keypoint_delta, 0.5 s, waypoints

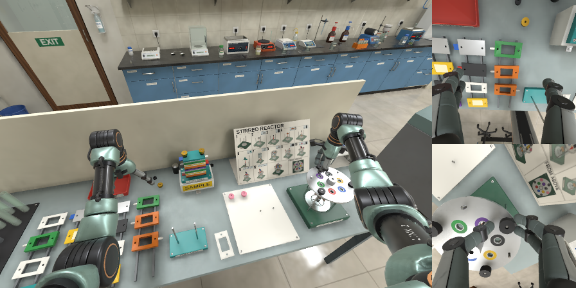R 461 604 513, 0 100 0, 35 0 94, 32, tips 0 -25 145, 12 24 146, -12 24 147. L -332 592 405, 0 100 0, 98 0 21, 126, tips 0 75 145, 12 -74 147, -12 -74 147. Base. Head -12 42. Camera 795, 0 67 74, 100 0 0

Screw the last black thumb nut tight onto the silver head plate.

R502500500558500509442500491t500500500i500500500m500500500 L499500501500501498500501498 B500501500
